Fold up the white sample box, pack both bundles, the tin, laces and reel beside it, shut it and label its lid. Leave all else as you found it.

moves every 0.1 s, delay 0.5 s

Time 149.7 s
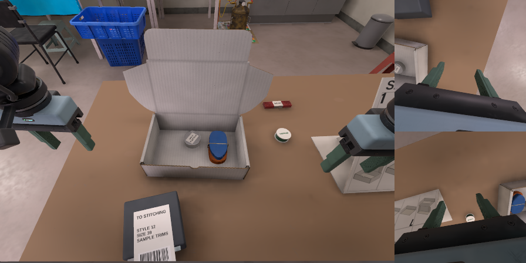C551 R575581291500600499400500500070e640537251 L431584306500600500400500505070e368528262 E500552

B502487494
B503483493
B504480491
B504478490
B504475489
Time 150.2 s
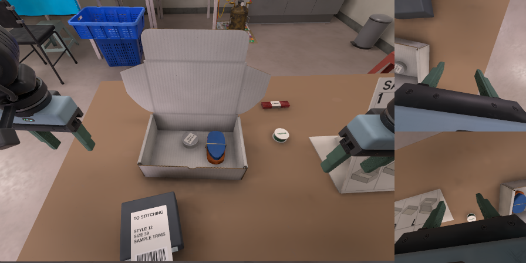C551 R575581291500600499400500500070e639537251 L431584306500600500400500505070e367528262 E500552

B505472488
B506470486
B506468485
R500500500 B506466485
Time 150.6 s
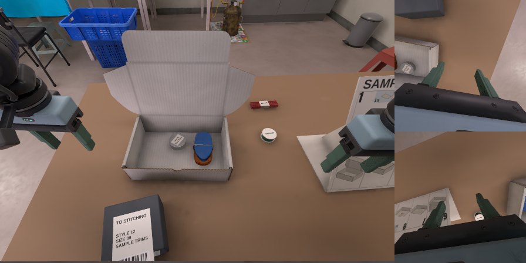C551 R575581290500600499400500500070e640537250 L431584306500600500400500505070e368528262 E500552

B506465485
B506464484
B506462483
B507461482
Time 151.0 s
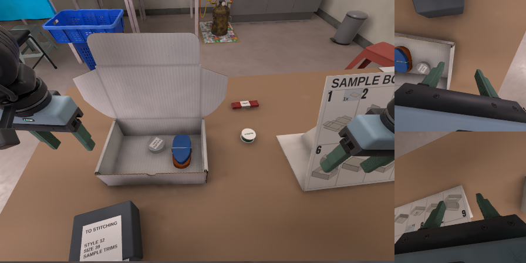C551 R575581290500600499400500500070e640537250 L431584306500600500400500505070e368528262 E500552

B507461482
B507461482
B507461483
B507461483
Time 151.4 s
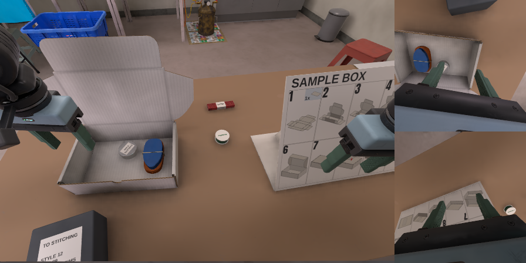C551 R575581290500600499400500500070e640537250 L431584306500600500400500505070e368528262 E500552

B506461483
B506462483
B506464484
B506466485
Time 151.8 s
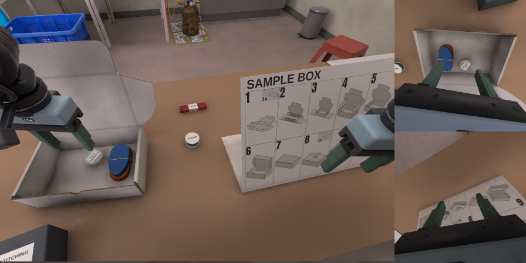C551 R574581290500600499400500500070e640537250 L431584306500600500400500505070e368528262 E500552

B506468485
B506469486
B505471487
B504474489
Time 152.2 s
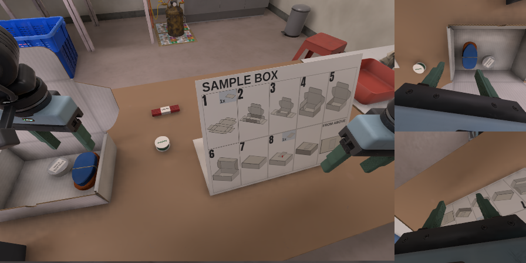C551 R574581290500600499400500500070e640537251 L431584306500600500400500505070e368528262 E500552

B504477490
B504480491
B503482492
B503485493
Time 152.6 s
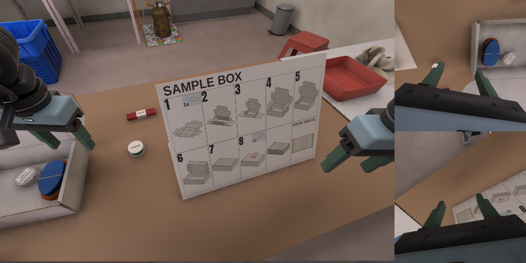C551 R574581290500600499400500500070e640537250 L431584306500600500400500505070e368528262 E500552

B502489495
B501492496
B501495498
hold
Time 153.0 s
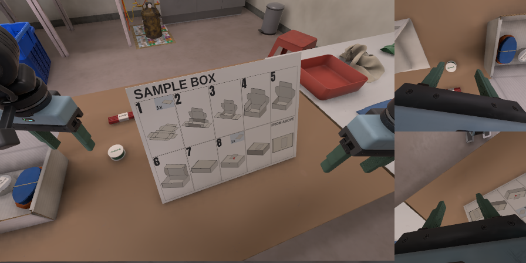C551 R574581290500600499400500500070e640537250 L431584306500600500400500505070e368528262 E500552

hold
hold
hold
hold
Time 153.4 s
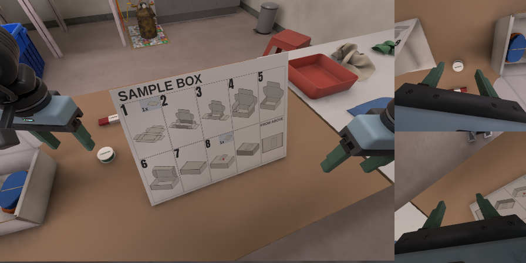C551 R574581290500600499400500500070e640537251 L431584306500600500400500505070e368528262 E500552

L500505528500491500485
L499510555500481500500
L498513563501473500500e524501531
L497512558502469501500e524501528
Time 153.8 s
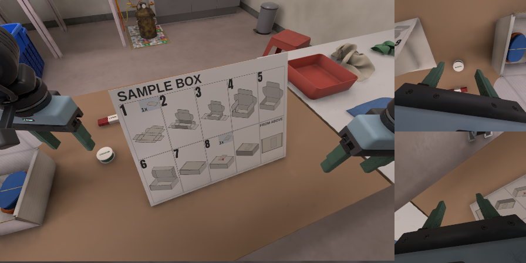C551 R574581290500600499400500500070e640537251 L431584306500600500400500505070e368528262 E500552

L496509548504467502500e522499523
L496507539505465503500
L496505532506464504500
L497506528505464505500
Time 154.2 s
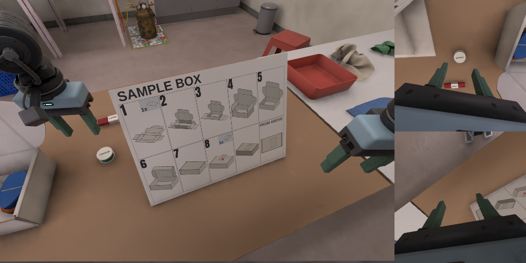C551 R574581290500600499400500500070e640537250 L431587324500600500402500481055e375529271 E500552

L499506525505465506500
L501506522504465507500
L503506519503465508500
L504506517503466509500
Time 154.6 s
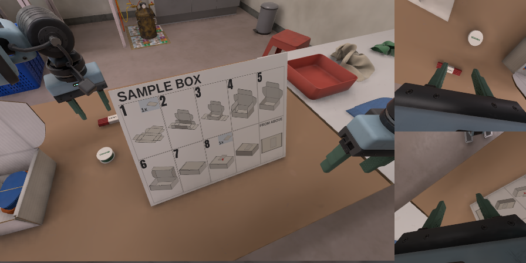C551 R574582290500600499400500500070e640537251 L429591342494600504424498435055e384529280 E500552

L506506516502466509500
L507507515502466509500e540505519
L507507514501466510500e545506517
L507506512501468509500
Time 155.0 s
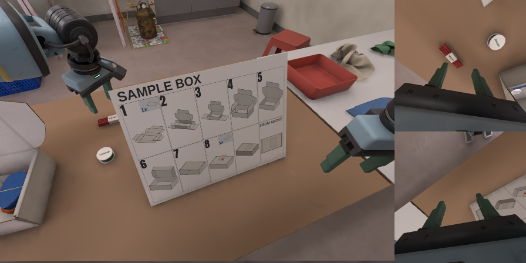C551 R574582290500600499400500500070e640537251 L429594352481598503468497405055e395530288 E500552

L505503507501480506500
hold
hold
L499500500
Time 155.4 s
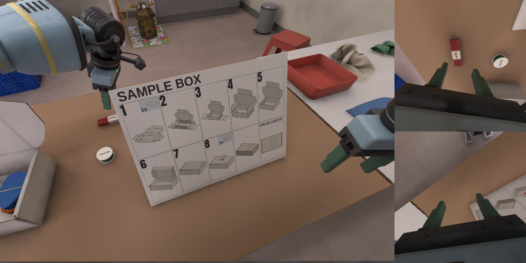C551 R574581290500600499400500500070e640537251 L432596358468594492519498402055e413532296 E500552

L499503501
L493514501
L487527501
L485533500
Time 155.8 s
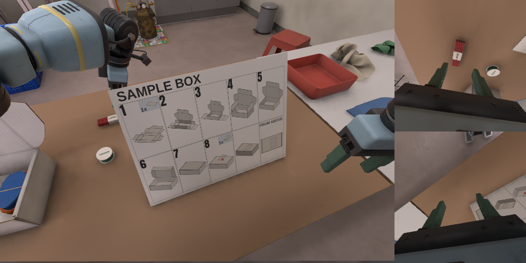C551 R574581290500600499400500500070e640537251 L433597360465593487536500407055e420534299 E500552

L487531499
L489527498
L491524497
L493520497
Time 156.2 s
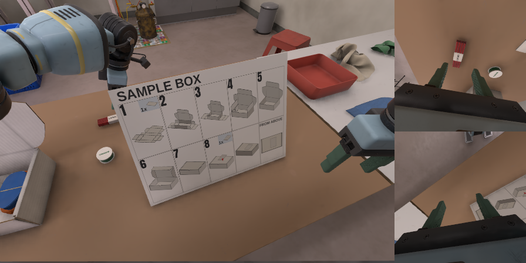C551 R574581290500600499400500500070e640537251 L429605360465593486536500407055e419537298 E500552

L495515498
L497508499
hold
hold
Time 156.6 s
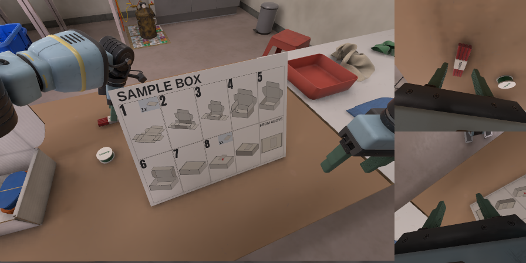C551 R574581290500600499400500500070e640537251 L425615359465593487536500407055e417544298 E500552

hold
hold
hold
L500499500
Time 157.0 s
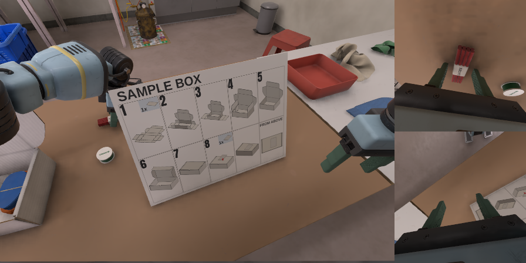C551 R574581290500600499400500500070e640537251 L424620359465593487536500407055e416546298 E500552

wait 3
L499500500500499500460
L499500500500499500460
L500500500500500500460
L501500500500500500465
hold
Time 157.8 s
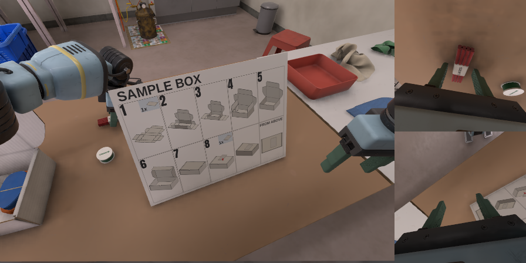C551 R574581290500600499400500500070e640537251 L424619359465593487536500407055e416546298 E500552

hold
L505486502500501500500
L514461506
L517447504500508498500
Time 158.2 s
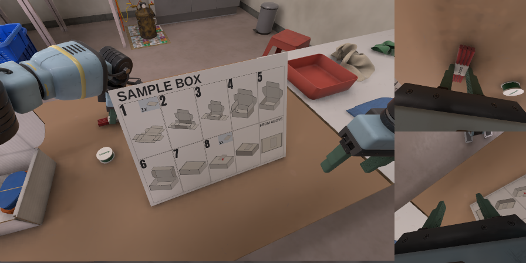C551 R574581290500600499400500500070e640537251 L424619359465593486537500407023e416546298 E500552

L512450497499520495500
L503464490499529493500
L497476487499534492500
L494486484499535492500
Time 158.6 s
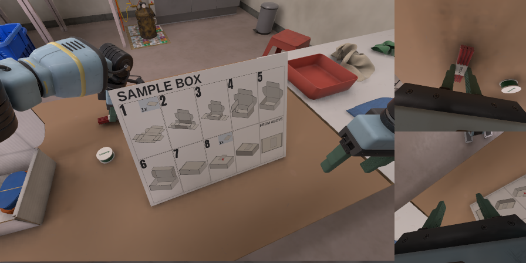C551 R575581290500600499400500500070e640537250 L427612360465593487536500407023e418542298 E500552

L493490483499535492500e460490478
L495492481498536493500e465493477
L497493478497536494500e469495478
L498495475497536496500
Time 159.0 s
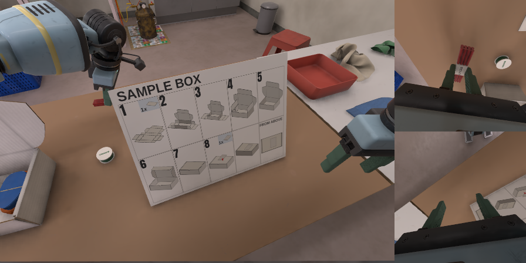C551 R574581290500600499400500500070e640537251 L429595357471596499497498400023e405531293 E500552

L500493475497536496500
L502494472497536497500
L503494468498536498500
L504493460499534499500
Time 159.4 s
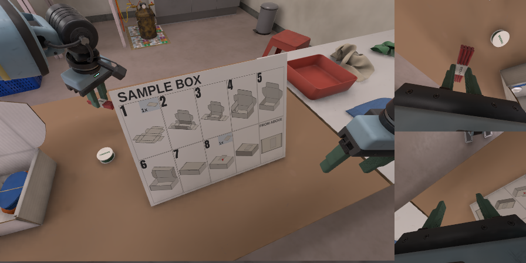C551 R574581290500600499400500500070e640537250 L427591347485598510440499420023e389528284 E500552

L505492450500531500500
L506491442501526501500e475499467
L506491437503521501500e476499464
L505493449503514500500e482500470
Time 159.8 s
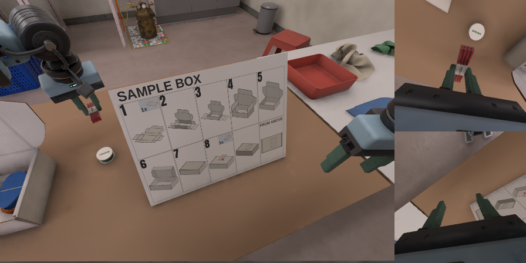C551 R574581290500600499400500500070e640537250 L428588334495599512407500463023e378528274 E500552

L502497475
hold
hold
hold
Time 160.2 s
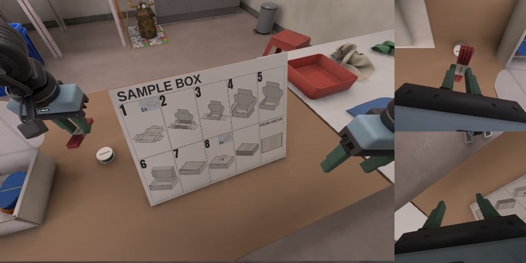C551 R574581290500600499400500500070e640537250 L430585312499599516400500496023e367528260 E500552

hold
hold
L500500500 B500502501
B499505502
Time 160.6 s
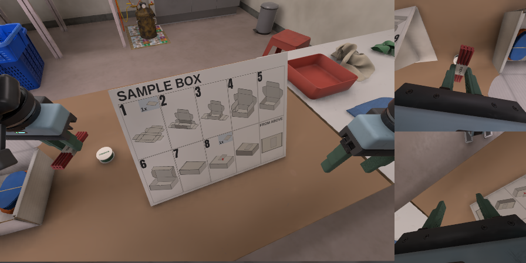C551 R574581290500600499400500500070e640536250 L431584305501598517400500501023e365528256 E500552

B498508503
B497511504
B497514505
B496517506
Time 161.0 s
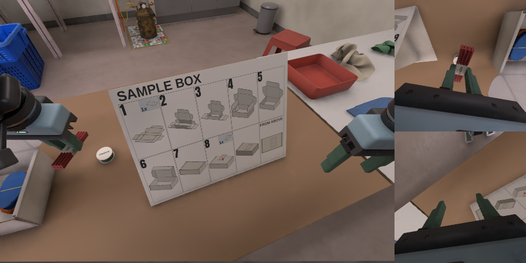C551 R574581290500600499400500500070e639536250 L431584305500599517400500501023e364528256 E500552

B496520507
B495523508
B494526509
B494528510
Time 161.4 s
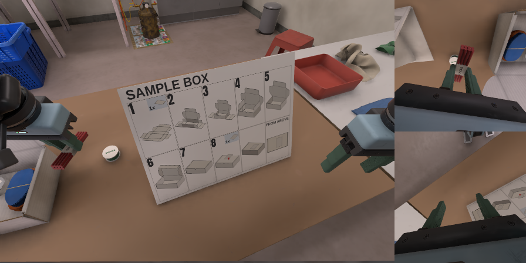C551 R574581290500600499400500500070e641537250 L431584305500598517400500501023e365528257 E500552

B493530511
B493532511
B492533512
B492535513
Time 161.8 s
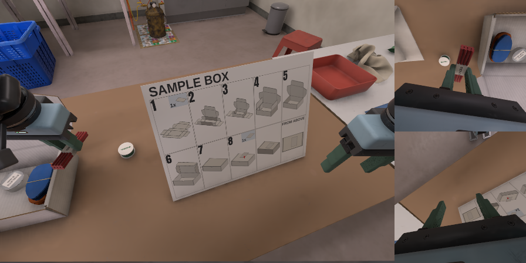C551 R574581290500600499400500500070e640536250 L431584305500599517400500501023e364528256 E500552

B491537513
B491538513
B491538514
B491539514
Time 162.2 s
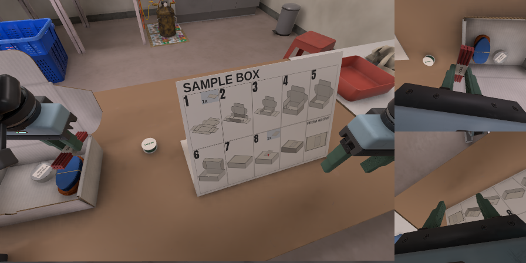C551 R574581290500600499400500500070e640536250 L431584305501598517400500501023e365528256 E500552

B491539514
L500500500 B491539514
B491539514
B491539514
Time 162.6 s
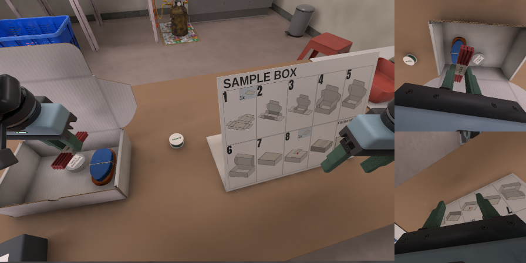C551 R575581290500600499400500500070e640537251 L431584305501598517400501501023e365528256 E500552

B492538514
B492537513
B492535512
B492533512
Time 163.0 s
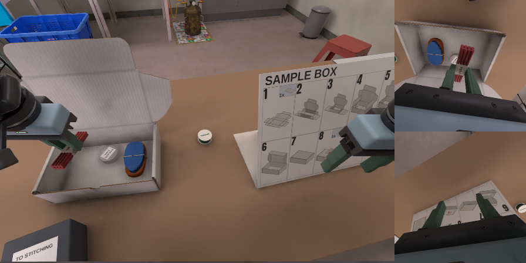C551 R574581290500600499400500500070e640536250 L431584305501598517400501501023e365528256 E500552

B492532512
B493530511
B494528510
B495525509
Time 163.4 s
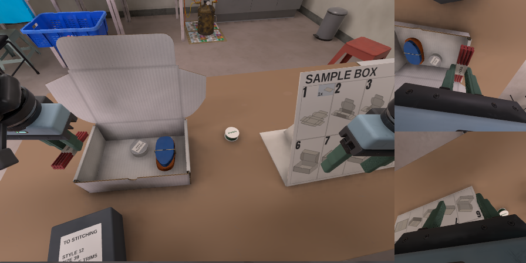C551 R575581290500600499400500500070e640536250 L431584305501598517400501501023e365528256 E500552

B495523508
B495520507
B496517506
B497514505
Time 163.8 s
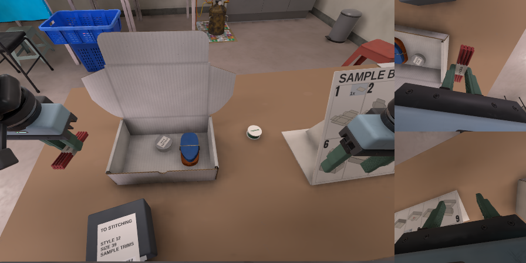C551 R575581290500600499400500500070e640537251 L431584305501598517400501501023e365528256 E500552

B498511504
B498508503
B499505502
hold
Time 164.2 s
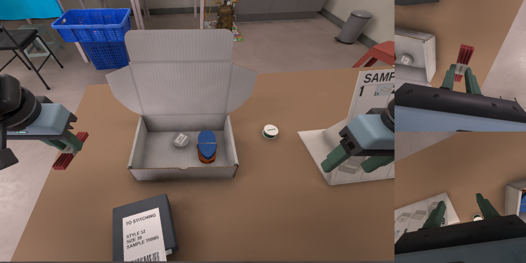C551 R575581290500600499400500500070e640537251 L431584305501598517400501501023e365528256 E500552

hold
hold
E500494
E500484
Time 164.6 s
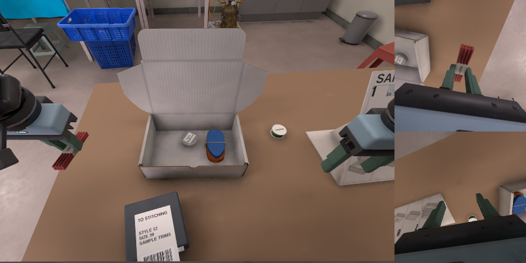C551 R575581290500600499400500500070e640537251 L431584305501598517400501501023e365528256 E500552

E500479
E500483
hold
hold
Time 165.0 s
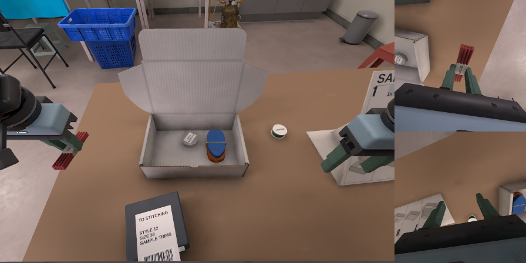C551 R574581290500600499400500500070e640537250 L431584305501598517400500501023e365528256 E500551

hold
hold
hold
hold
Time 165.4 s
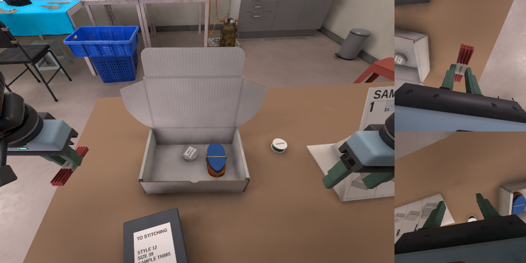C547 R574583289500600499400500500070e640538249 L431585304501598517400500501023e365529255 E500547

L522504511503500500500
L545508521506500500500
L555510526507500500500
L554510526507500500500e541494546
L553510525507500500500e545496543
L554510525508500500500e547498539
L554510525508500499500
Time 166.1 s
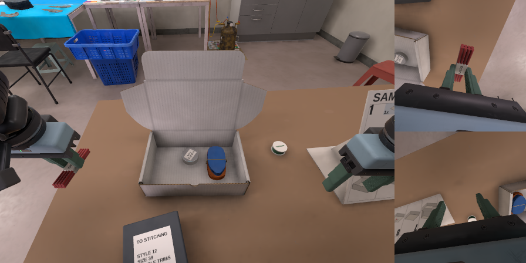C547 R575583289500600499400500500070e640538250 L437586308501598520400500501023e371528264 E500547

L550509523507500499500
L531506514
L511501505502500500500
L501499501
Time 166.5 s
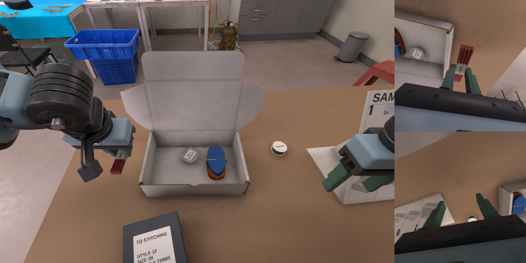C547 R575583289500600499400500500070e640538249 L463591320499595531400499500023e390527283 E500547

hold
L500503500
L499516500
L497531501
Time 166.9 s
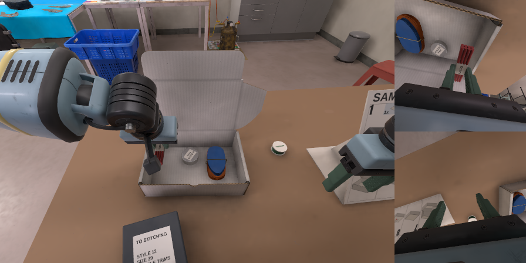C547 R574583289500600499400500500070e639538249 L476594326500593537400500500023e403528291 E500547

L498538502
L499538503e503518503
L500533503
L500528502
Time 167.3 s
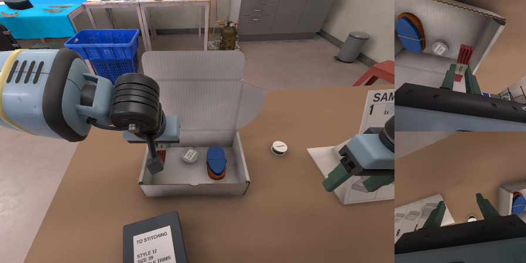C547 R574583289500600499400500500070e640538249 L476597326500593537400500500023e403530291 E500547

L500523501
L500516502
L500508501
hold
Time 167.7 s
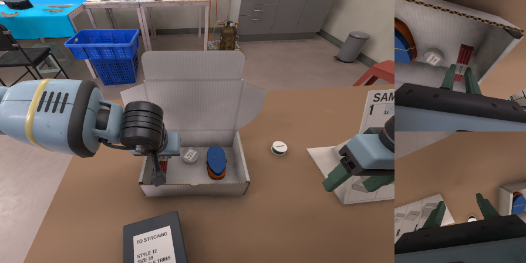C547 R574583289500600500400500500070e640538249 L476611327500593537400500500023e404539292 E500547

hold
L500500500500500500500
hold
hold
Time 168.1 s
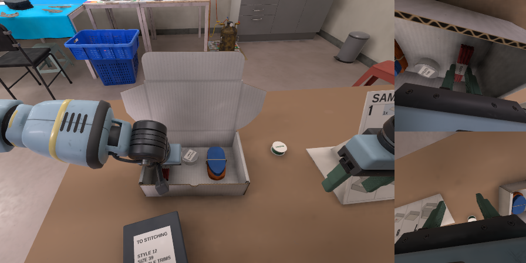C547 R574583289500600499400500500070e640538249 L476620328500593537400500500023e405543293 E500547

hold
R497508521506504499505 L500500500500500500521
R494516542512507498500 L500498500
R492520551514508498497 L499485500501500500500
R492520551515509498500 L499468498
R492519550516509498500e488507521 L498452495
R493519550516509498500e485507522 L495444493499500500500
